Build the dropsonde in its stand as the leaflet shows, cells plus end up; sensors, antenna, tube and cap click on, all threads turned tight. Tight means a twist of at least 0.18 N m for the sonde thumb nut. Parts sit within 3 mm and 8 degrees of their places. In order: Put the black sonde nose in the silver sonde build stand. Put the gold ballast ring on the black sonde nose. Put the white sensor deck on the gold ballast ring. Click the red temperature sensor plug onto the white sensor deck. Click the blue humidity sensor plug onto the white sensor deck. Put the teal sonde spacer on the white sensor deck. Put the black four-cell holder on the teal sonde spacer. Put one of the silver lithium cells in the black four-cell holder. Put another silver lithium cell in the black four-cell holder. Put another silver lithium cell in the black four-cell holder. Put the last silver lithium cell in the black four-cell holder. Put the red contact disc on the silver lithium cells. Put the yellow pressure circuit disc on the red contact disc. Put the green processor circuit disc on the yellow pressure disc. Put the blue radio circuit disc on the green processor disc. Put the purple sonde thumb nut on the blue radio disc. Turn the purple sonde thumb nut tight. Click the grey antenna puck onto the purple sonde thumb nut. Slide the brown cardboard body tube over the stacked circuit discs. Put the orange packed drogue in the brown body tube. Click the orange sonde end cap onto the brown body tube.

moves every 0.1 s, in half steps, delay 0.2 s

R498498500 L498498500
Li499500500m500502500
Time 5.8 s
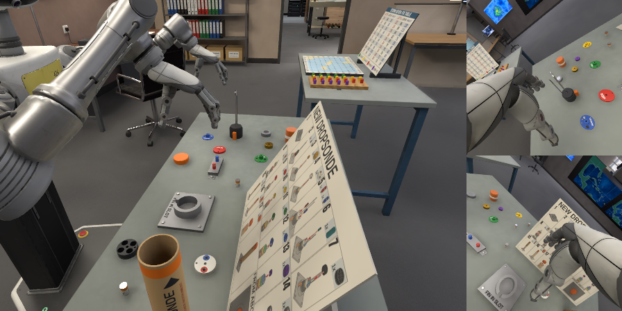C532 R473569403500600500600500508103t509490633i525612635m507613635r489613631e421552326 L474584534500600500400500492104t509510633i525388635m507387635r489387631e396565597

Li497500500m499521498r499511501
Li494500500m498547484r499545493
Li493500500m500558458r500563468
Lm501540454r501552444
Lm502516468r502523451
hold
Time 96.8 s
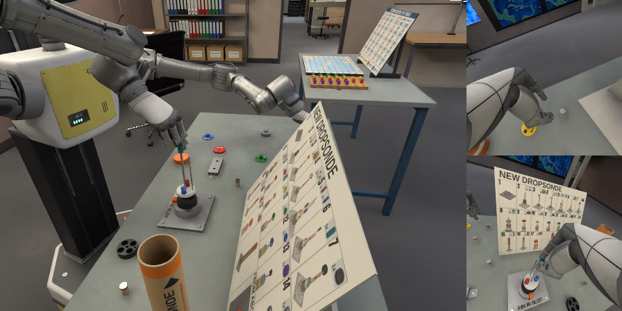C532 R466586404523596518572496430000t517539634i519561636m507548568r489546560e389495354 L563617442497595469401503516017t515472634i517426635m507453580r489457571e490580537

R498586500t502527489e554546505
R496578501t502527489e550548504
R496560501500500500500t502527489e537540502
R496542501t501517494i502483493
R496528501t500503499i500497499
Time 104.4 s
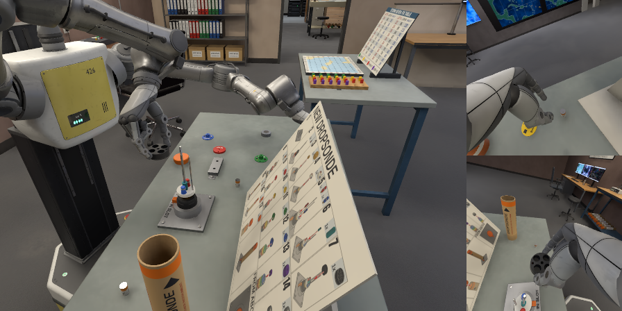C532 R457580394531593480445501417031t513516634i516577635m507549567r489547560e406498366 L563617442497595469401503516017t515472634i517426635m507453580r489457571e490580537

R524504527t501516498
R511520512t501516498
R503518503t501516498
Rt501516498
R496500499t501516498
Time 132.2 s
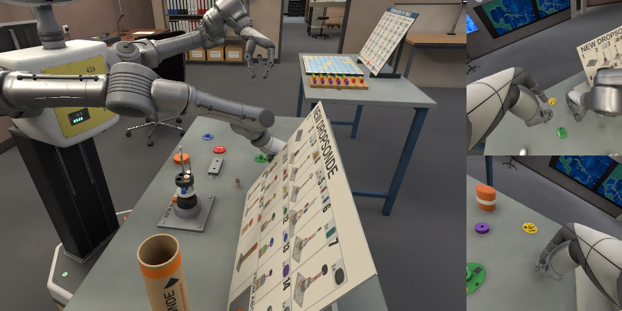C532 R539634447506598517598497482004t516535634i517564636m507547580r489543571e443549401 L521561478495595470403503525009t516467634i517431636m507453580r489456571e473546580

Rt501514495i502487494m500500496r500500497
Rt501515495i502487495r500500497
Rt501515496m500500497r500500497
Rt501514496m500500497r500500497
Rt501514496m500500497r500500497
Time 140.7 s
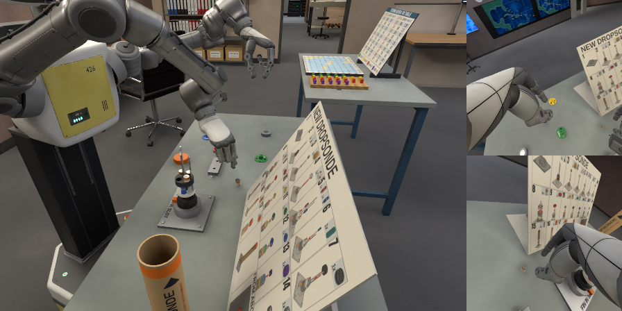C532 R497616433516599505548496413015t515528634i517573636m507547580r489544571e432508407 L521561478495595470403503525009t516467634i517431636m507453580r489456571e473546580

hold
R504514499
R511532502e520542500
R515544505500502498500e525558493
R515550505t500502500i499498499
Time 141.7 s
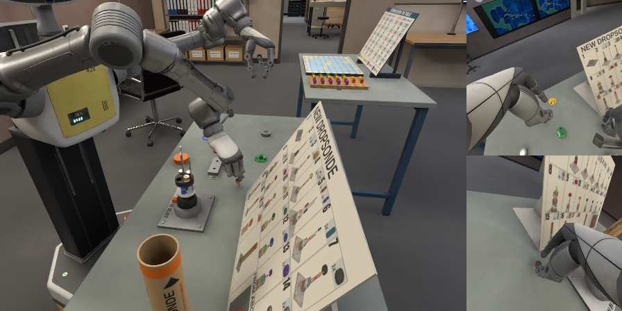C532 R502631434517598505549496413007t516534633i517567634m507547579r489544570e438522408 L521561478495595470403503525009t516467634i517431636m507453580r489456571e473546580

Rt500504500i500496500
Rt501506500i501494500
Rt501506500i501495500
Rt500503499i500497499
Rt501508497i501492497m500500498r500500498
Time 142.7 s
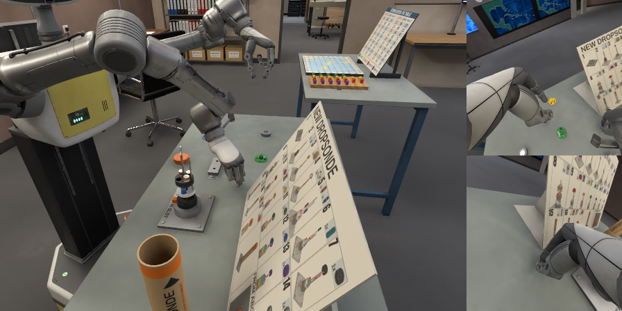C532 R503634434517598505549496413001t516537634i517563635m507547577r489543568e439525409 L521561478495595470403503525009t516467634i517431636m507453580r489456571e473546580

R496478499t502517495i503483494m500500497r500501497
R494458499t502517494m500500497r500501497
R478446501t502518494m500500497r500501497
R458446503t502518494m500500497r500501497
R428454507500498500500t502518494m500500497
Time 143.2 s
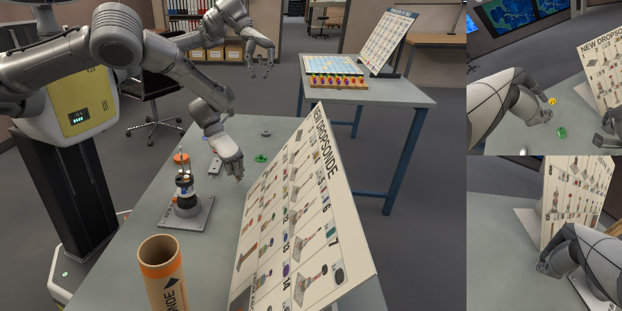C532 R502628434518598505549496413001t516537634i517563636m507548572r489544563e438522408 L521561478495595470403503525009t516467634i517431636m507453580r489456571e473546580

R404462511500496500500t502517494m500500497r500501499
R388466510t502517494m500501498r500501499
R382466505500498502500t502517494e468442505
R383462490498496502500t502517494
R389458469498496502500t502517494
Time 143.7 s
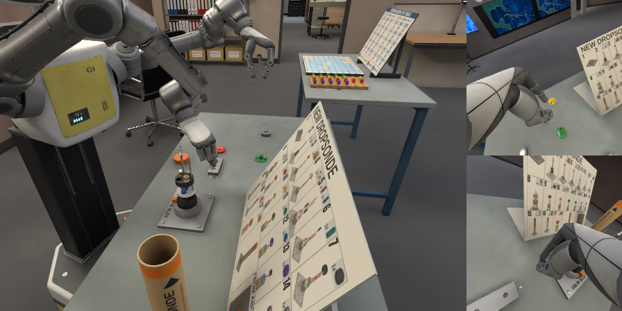C532 R479617437518598506551496414002t516538634i517563636m507548568r489546560e431506406 L521561478495595470403503525009t516467634i517431636m507453580r489456571e473546580

R409458440500498502500t502517494
R428458413500498502500t502517494
R451460396500496502500t502517494e433458408
R470462388t502517494e426466404
R478466390498498500500t502517494e424476404
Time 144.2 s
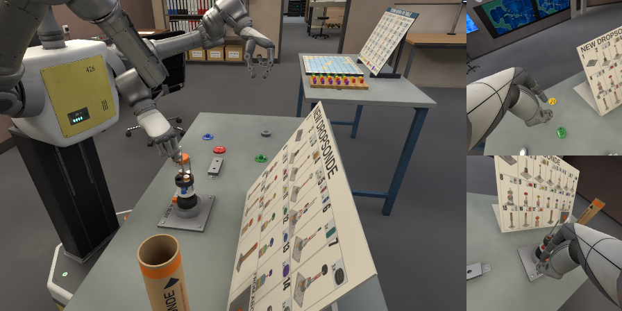C532 R455606422518598507554496416002t516538634i517563636m507549568r489546560e417490396 L521561478495595470403503525009t516467634i517431636m507453580r489456571e473546580

R486472405498498500500t502517494e429486417
R499480431t502517494e449494444
R513490456t502517494
R528500490498500500500t502517494
R542508513t502517494
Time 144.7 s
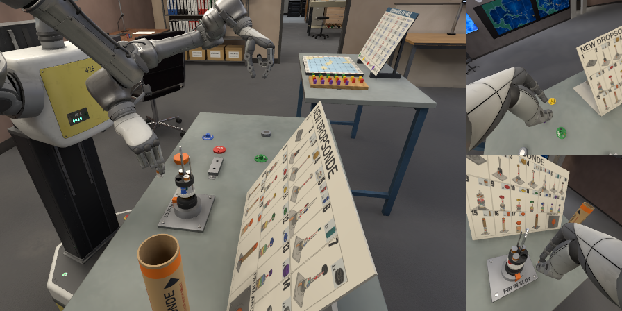C532 R452599398518598507556496417002t516538634i517563636m507549568r489546560e398484373 L521561478495595470403503525009t516467634i517431636m507453580r489456571e473546580

R542510526t502517494
R534510523t502517494i503483493
R517506513t502517494
Rt502517494
Rt502517494
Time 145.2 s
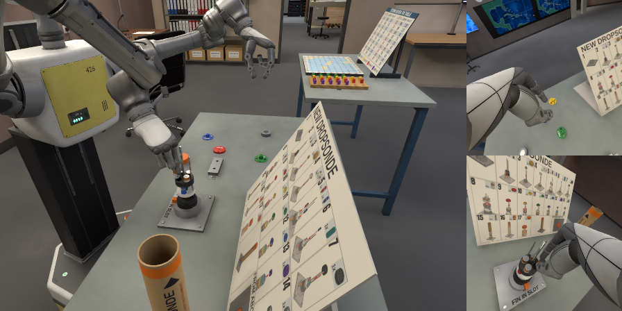C532 R462601402517598506556496417002t516537634i518563636m507549568r489546560e404487376 L521561478495595470403503525009t516467634i517431636m507453580r489456571e473546580

Rt502517494
hold
R498502500
R498506500502500500500
R498508500
hold
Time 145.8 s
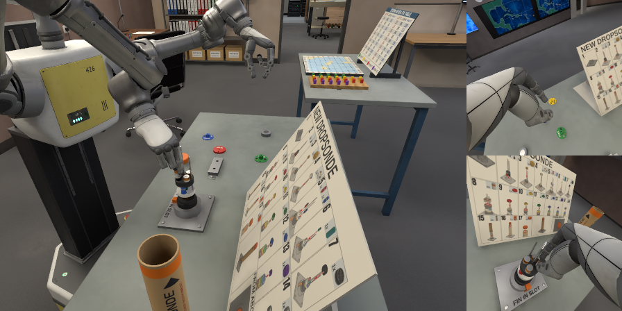C532 R462602402517598507556496417002t516537634i518563635m507549568r489546560e405488377 L521561478495595470403503525009t516467634i517431636m507453580r489456571e473546580

R498504500
R498504500
R498504498
R498504498
R496506499
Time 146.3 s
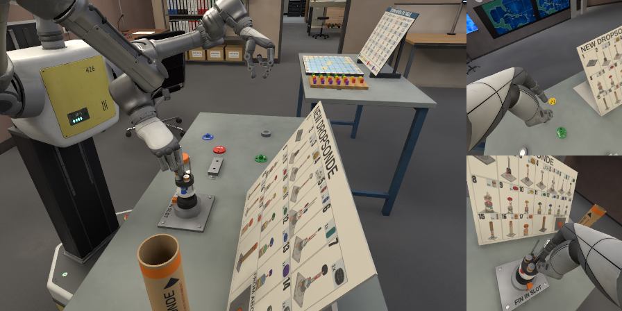C532 R463603402517598507556496417002t516537634i518563635m507549568r489546560e407489376 L521561478495595470403503525009t516467634i517431636m507453580r489456571e473546580

R496508501
R498508500
R498506498t502514495i501487495
R498504498t501505499i500495499
R498502498t500499500i501500500
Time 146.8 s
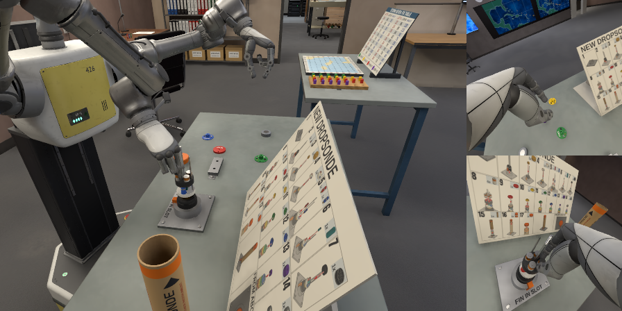C532 R463606402517598507556496417002t516537634i518563635m507549568r489546560e408490377 L521561478495595470403503525009t516467634i517431636m507453580r489456571e473546580

Ri501500500
Ri500501500
Rt500500499
Rt500498500i500502500
Rt500496500i500504499
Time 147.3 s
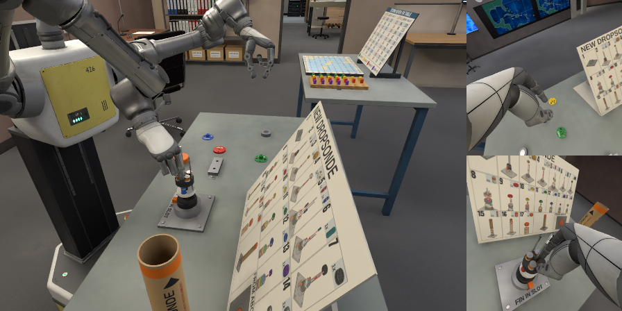C532 R463606402517598507556496417005t516535634i518564636m507549568r489546560e409491377 L521561478495595470403503525009t516467634i517431636m507453580r489456571e473546580

hold
Rt500498500i500502500
Ri499501500m500499503r500499503
Rm500499506r500498506
Ri499500500m500500506r500498508
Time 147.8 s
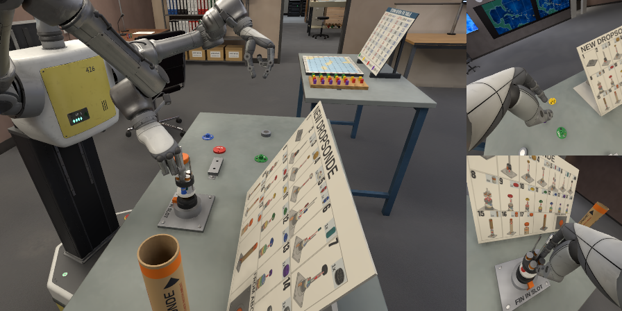C532 R463606402517598507556496417010t515532634i518569635m507549568r489546560e409491377 L521561478495595470403503525009t516467634i517431636m507453580r489456571e473546580

Rm500500504r500499506
Ri499500500m500500502r500499505
Rm500500502
Rm500500502
R496498499m500500502 Lt500502500i500498500
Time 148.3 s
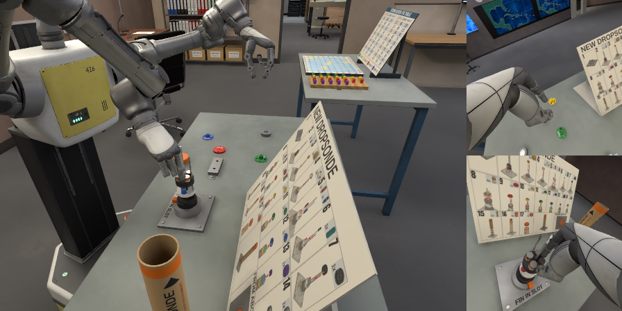C532 R463606402517598507556496417010t515532634i517569635m507548575r489544569e409491377 L521561478495595470403503525009t516467634i517431636m507453580r489456571e473546580

R486488491m500500502e487490499 L492508502502508500500t499505500i500495500
R473474481t500498500i500502500m500500502 L485522505502518500500t499508500i500492500
R470462466t499495500i500505500m500500502 L473538510504530499500t498510500i499490500
R477458450498502502500t499492500i500508500m499500502 L466554512506542499500t498511500i499489500
R493456430499506504500t499490500i500510500e436500432 L460570513505554497500t498511500i499489500
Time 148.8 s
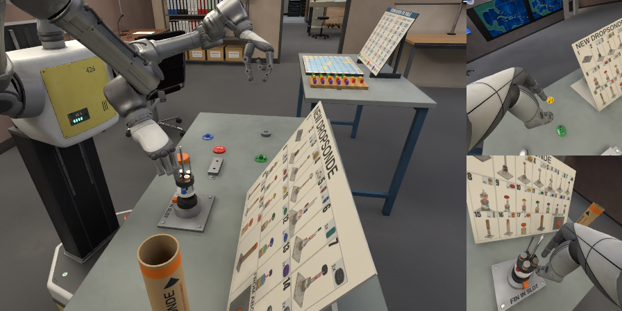C532 R459603399517598507556496417012t515531634i516570635m507547578r489543571e405488375 L519565479493596472406503534018t515474634i517425636m507453580r489456571e471546582

R510456414497508507500t498489500i499511500m500500501e436516422 L454582516505564497500t498511500i500489500
R516458404497510507500t498489500i499511500e439528419 L453588518507568496500
R517456400497510507500t498489500i500511500e444526432 L451588519507570494500
R517454400499510504500t498490500i500510500e449526444 L449590519505572495500
R516456404497508505500e456530450 L447588520503570495500
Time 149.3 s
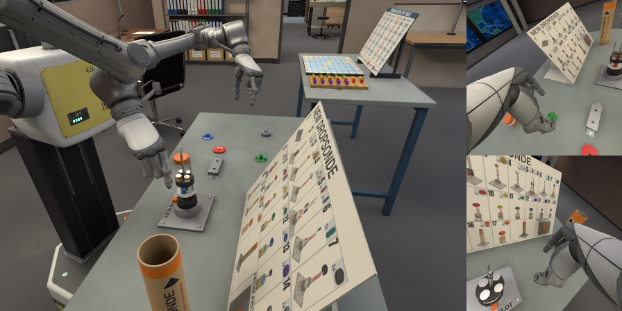C532 R460591378513599505550498414035t513515634i516587635m507547580r489543571e387489358 L507586484484598485438502579042t512489634i516409636m507453580r489456571e463550591

R518454402497508505500 L447588520503570493500
R517456400497510505500 L449586519503568493500
R518454402497510505500i500501500 L455576518503560495500
R518454402497510505500 L462564514503550495500
R516454402499510504500 L472546510501536496500
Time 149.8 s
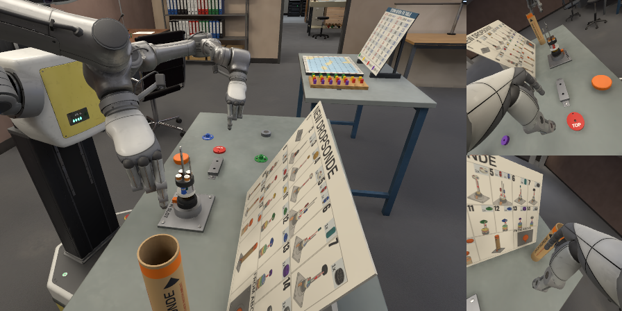C532 R465579351508600502543499410048t511507634i516595635m507547580r489543571e375495346 L494610490485599498498502600042t512490634i516409636m507453580r489456571e462558593

R516456402499508506500 L479532507500526498500
R515458409497508505500 L488514503500514498500
R515460417497508505500e521506504
R512468434497506503500
R509476455498504500500
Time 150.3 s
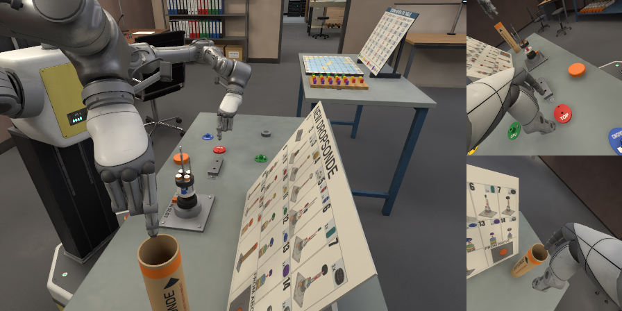C532 R470567325502600502535501406048t511507634i516595635m507547580r489543571e373498342 L489620492488599501524502597042t512490634i516409636m507453580r489456571e463565592

R503488477498502500500
R498494492
hold
hold
hold
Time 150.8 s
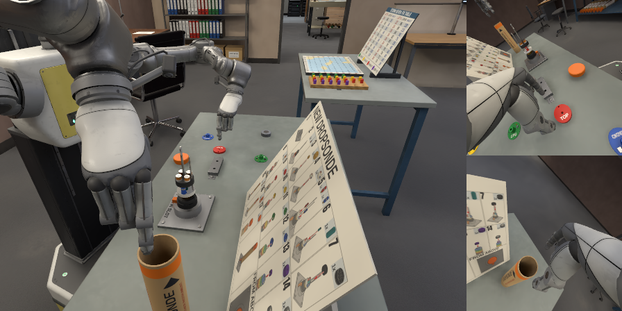C532 R472563316500600501533500406048t511507634i516595635m507547580r489543571e376499343 L489620492488599501524501597042t512490634i516409636m507453580r489456571e463565592

hold
R498500502
hold
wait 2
L492516502
L486536503502500500500
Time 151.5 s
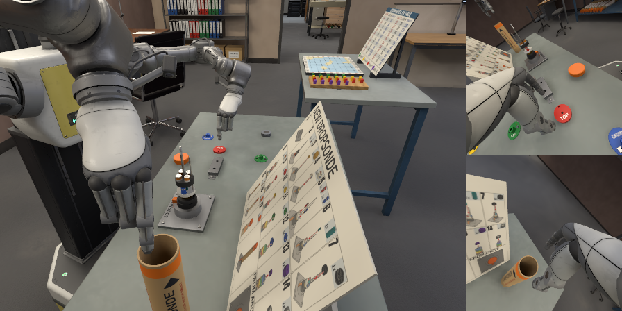C532 R472564316500600500533500406048t511507634i516595635m507547580r489543571e376499343 L489620492488599501524501597042t512490634i516409636m507453580r489456571e463565592

L484550503
L484554503t500497500i500501500
L484550503
L488542503500502500500t500493500i500505500m500500498r500500498
L492534502t500501500i500501500m500500499r500501500
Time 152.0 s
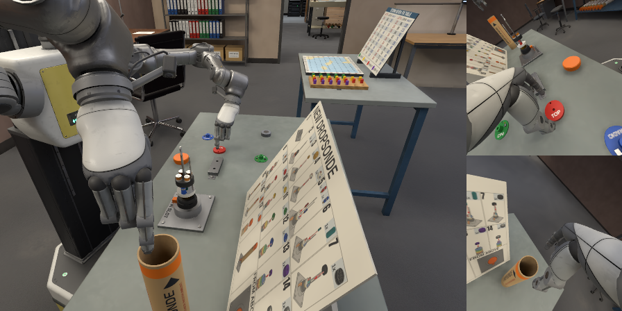C532 R472564316500600500533500406048t511507634i516595635m507547580r489543571e376499343 L486631493488599502524501597041t512488634i516409636m507453580r489456571e462569593

L494530501t500498500i500503500m500500501r500500501
L496518501i500505500m500500501r500500501
Li500505500
Li500505500
hold
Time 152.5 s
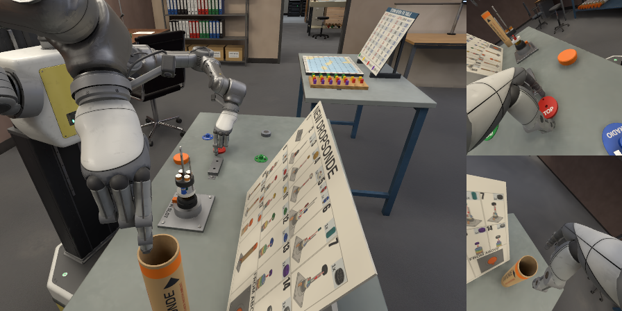C532 R472563316501600500533500406048t511507634i516595635m507547580r489543571e376499343 L485638493488599503524500597037t512487634i516413636m507453580r489457572e461574592

Li500505500
Li500505500
Lt500502500i500505500
hold
Li501506500
hold
Li501506499
hold
Li500506500
Li500504500
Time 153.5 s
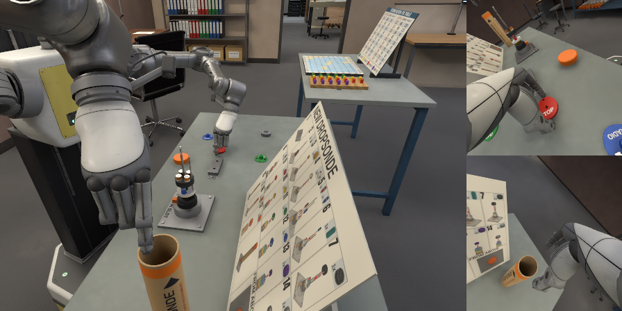C532 R472564316500600500533500406048t511507634i516595635m507547580r489543571e376499343 L485638493488599502524500597036t512487634i517418635m507453580r489457572e461574592

hold
Li500505500
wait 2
Li500506500
hold
Li500507499
Li500508499
hold
Lt500495500i500505499r500500499
Lt501493500i501507499m500500497r500500497
L499506504r500500497
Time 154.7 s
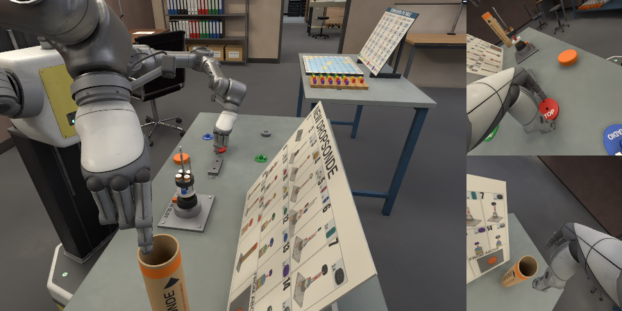C532 R472564316500600500533500406048t511507634i516595635m507547580r489543571e376499343 L484638492488599502525501597034t512488634i516424636m507453580r489457572e461574592

L498486502t501493500m500500496r500500497
L498464498i501508499m500500497r500500497
L494440483t500492500m500500497r500500497
L490428463t500492500m500500497r500499497
L486422437500498500500e540490459
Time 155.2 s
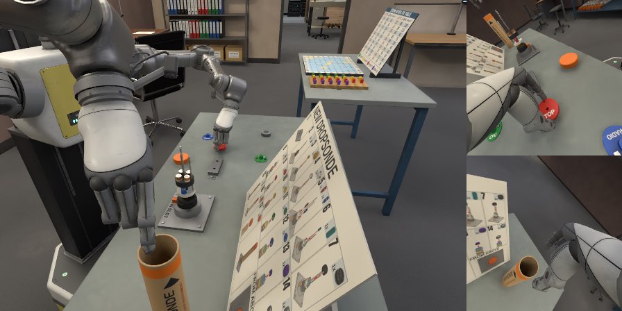C532 R472564316500600500533500406048t511507634i516595635m507547580r489543571e376499343 L485633492488599502524501597032t512487634i517425636m507453575r489457567e461572593

L483422414500496500500e553500441
L481424402500488500500t500493499m500500498r500499499e555506435
L478428396500476500500e554508429
L477432394498456500500
L477438392498440498500
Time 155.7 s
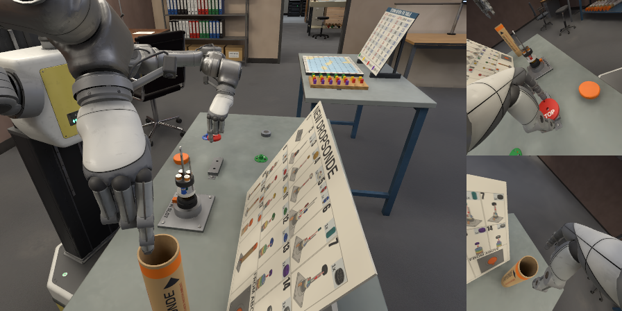C532 R472564316500600500533500406048t511507634i516595635m507547580r489543571e376499343 L481613471488599502518500598032t512487634i517425636m507453572r489455564e472569581

L476440391498432498500
L476442389498428498500
L476442389498426498500
R498500500 L476442389500426498500
L476442389500426498500
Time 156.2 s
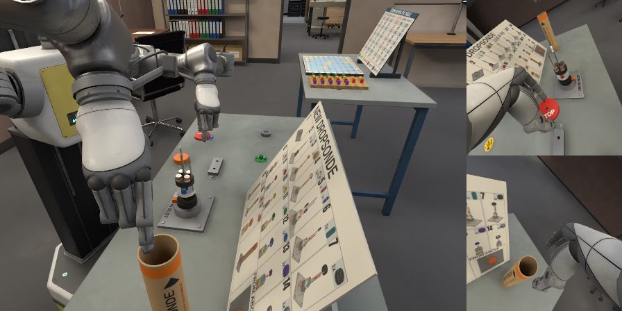C532 R472564316500600500533500406048t511507634i516595635m507547580r489543571e376499343 L475596441489599496461500592032t512487634i517425636m507453571r489455564e486571555

L475444393500428498500
L477448405500436498500e499416345
L480456418500444498500e486388380
L484468438499456496500e478398409
L488480455500466498500e477426433
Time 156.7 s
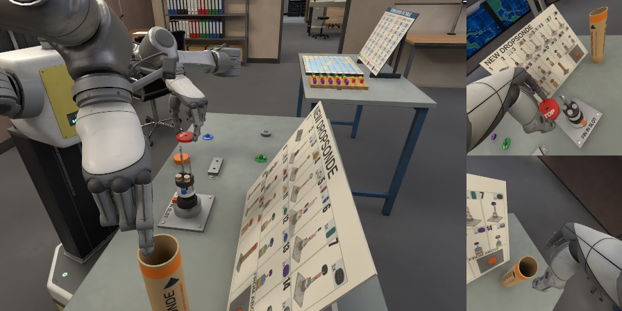C532 R472564316500600500533500406048t511507634i516595635m507547580r489543571e376499343 L469582413494599490413500550032t512487634i517425636m507453571r489455564e493558509

L494502473500478500500e483452461
L499520488500490500500e490472484
L500516498e498488498
L498504502e500500500
L498500502498500500500e500502500
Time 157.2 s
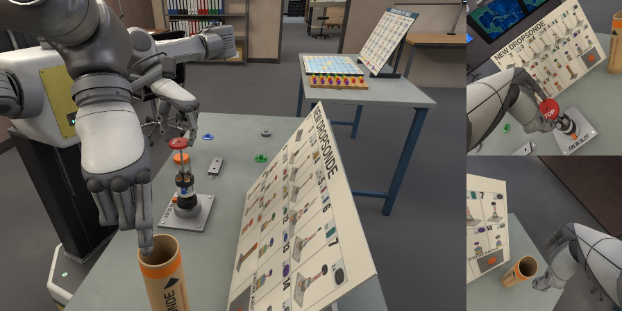C532 R472564316500600500533500406048t511507634i516595635m507547580r489543571e376499343 L468581403497599490404500529032t512487634i517425636m507453571r489455564e488539494

Le500502500
hold
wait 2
L499498506
hold
hold
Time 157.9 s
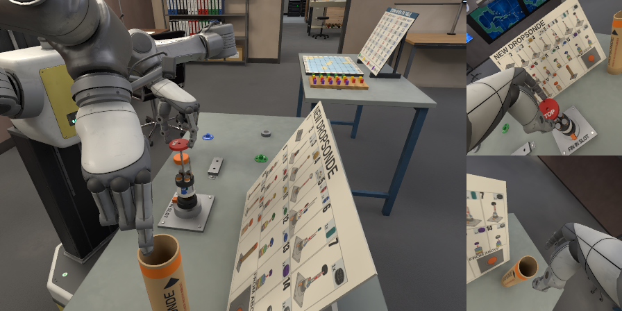C532 R472564316500600500533500406048t511507634i516595635m507547580r489543571e376499343 L468582403497599489404500529032t512487634i517425636m507453571r489455564e488538494

hold
L499498504500496498500
L499502506495492497500e498492500
L499504506495492497500e498486502
L499504506e499484504
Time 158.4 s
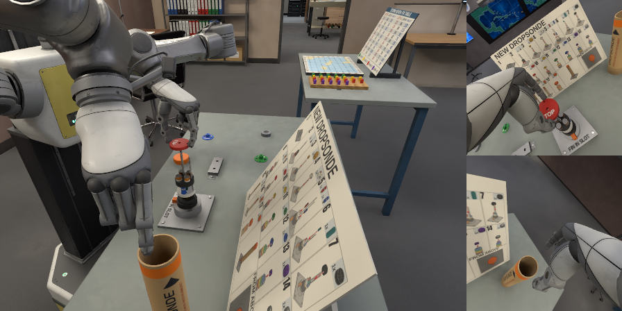C532 R472564316500600500533500406048t511507634i516595635m507547580r489543571e376499343 L468582403498599489404501528032t512487634i517425636m507453571r489455564e488538494

L499504504e498488502
L498506502
L498504502
L499508504
L499510504
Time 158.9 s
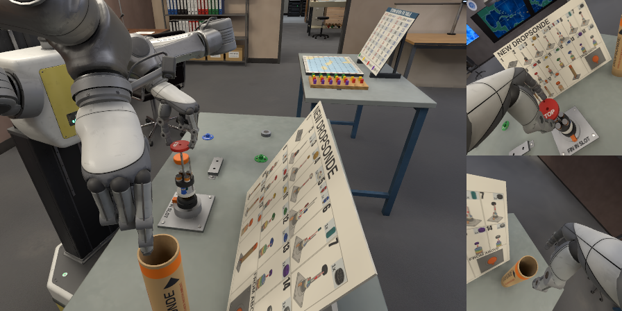C532 R472564316500600500533500406048t511507634i516595635m507547580r489543571e376499343 L468583404499599487403503524032t512487634i517425636m507453571r489455564e487535495

L498510502
L498510502
L498510502
L498508502
L500508502
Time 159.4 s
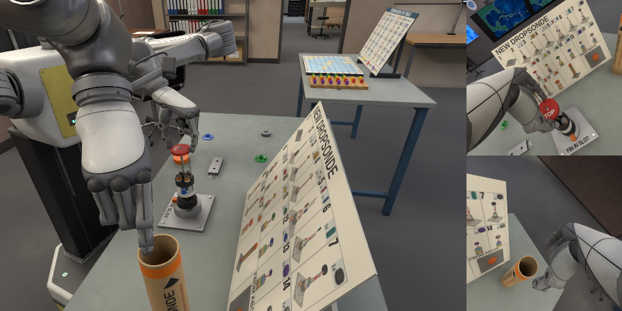C532 R472564316500600500533500406048t511507634i516595635m507547580r489543571e376499343 L468586404499599487403503524032t512487634i517425636m507453571r489455564e488537494

L499510504
L499508504
L498506502
L498506502
L498506502
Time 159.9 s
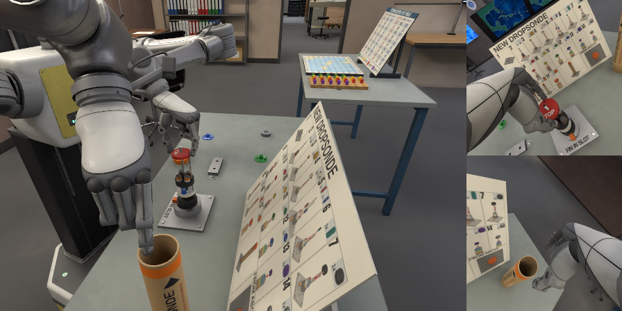C532 R472564316500600500533500406048t511507634i516595635m507547580r489543571e376499343 L468589404499599487403503524032t512487634i517425636m507453571r489455564e488539494

L498504502
L498504502
L498508502
L500510502
L501508504
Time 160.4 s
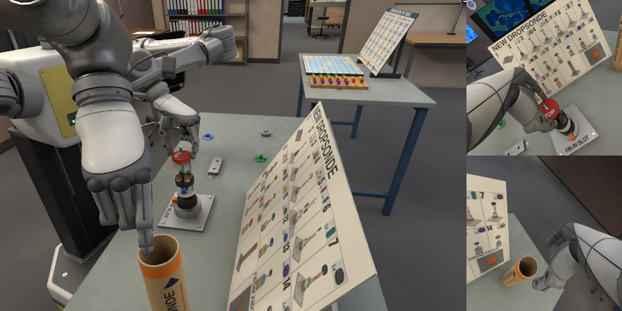C532 R472564316500600500533500406048t511507634i516595635m507547580r489543571e376499343 L468591404499599487403503524032t512487634i517425636m507453571r489455564e488540494

L499508504
L498510502
L498510502
L498510502
L498510502
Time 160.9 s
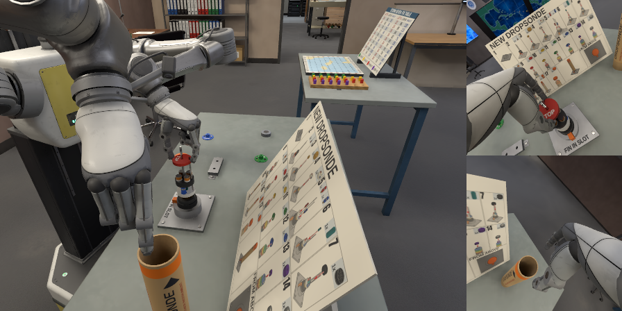C532 R472564316500600500533500406048t511507634i516595635m507547580r489543571e376499343 L468594404499599487403503524032t512487634i517425636m507453571r489455564e488542494

L501510504
L501510504
L498508502
L498508502
L498510502
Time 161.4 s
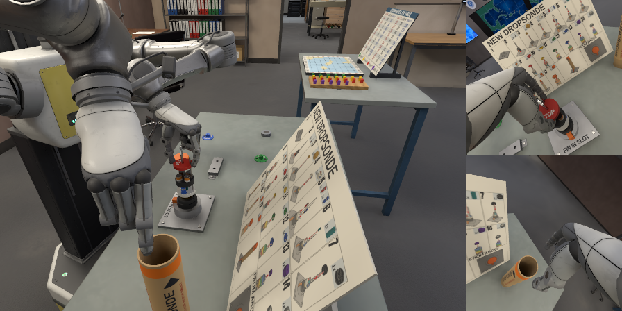C532 R472564316500600500533500406048t511507634i516595635m507547580r489543571e376499343 L468598404499599487403503524032t512487634i517425636m507453571r489455564e489544494

L498510502
L498510502
L498510502e500506498
L499510504e500502500
L499508504
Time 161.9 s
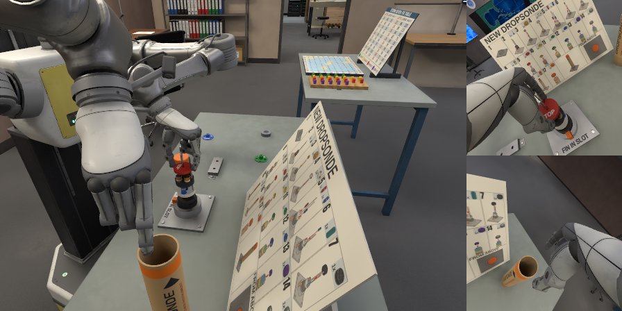C532 R472564316500600500533500406048t511507634i516595635m507547580r489543571e376499343 L468601404499599487403503524032t512487634i517425636m507453571r489455564e489547493

L500506502
L500504502t501496500i500503499
L498502502t500499500i500500501
Lt500501500i500499500
hold
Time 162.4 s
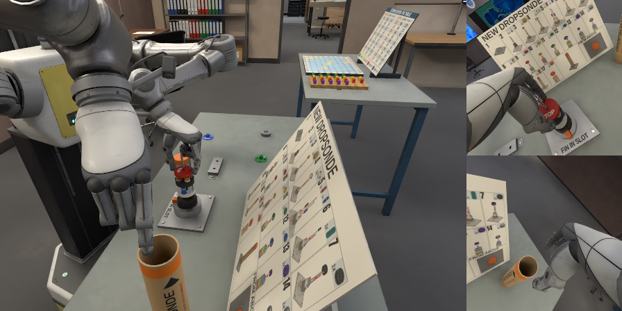C532 R472564316500600500533500406048t511507634i516595635m507547580r489543571e376499343 L468603404499599487403503524032t512487634i517425636m507453571r489455564e489547493

Lt500501500i500499499
Lt500501500
Lt499505500i500495500
Lt499507500i500490500m500500504r500501504
Lt499504500i500489500m500500506r500501505
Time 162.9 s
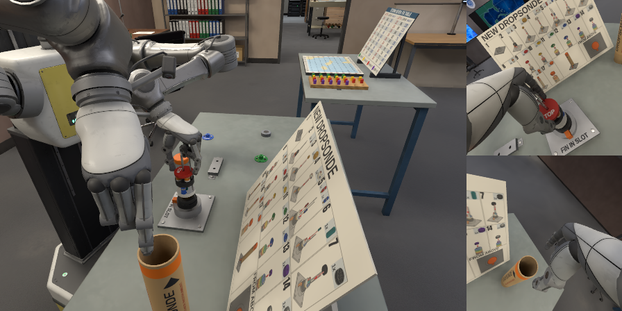C532 R472564316500600500533500406048t511507634i516595635m507547580r489543571e376499343 L468603404499599487403503524035t512489634i516423636m507453571r489455564e489547493

Lt500499500m500500507r500501505
L503490512r500501504
L506478527t501497500m500500503
L515472540500502500500t501497500i500503500
L530476545500508500500t501494500i500507500
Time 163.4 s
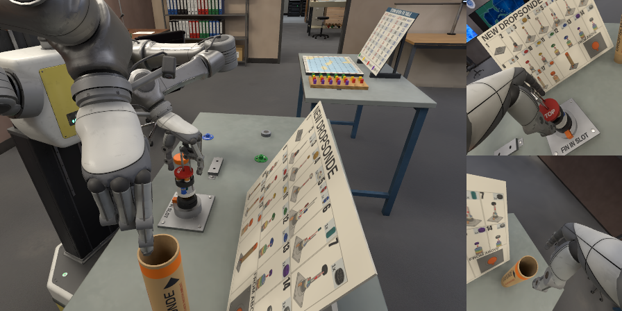C532 R472564316500600500533500406048t511507634i516595635m507547580r489543571e376499343 L468603404499599487403503524044t512493634i516411636m507453579r489456570e489547494

L551490548500514500500t501492500i500510500
L574506549500520500500t502490500i500511500e513506599
L591516550500526500500t502491500i500506500e510514612
L597518551498528500500t501492500i500505499e502514612
L599518552498528500500t501492500
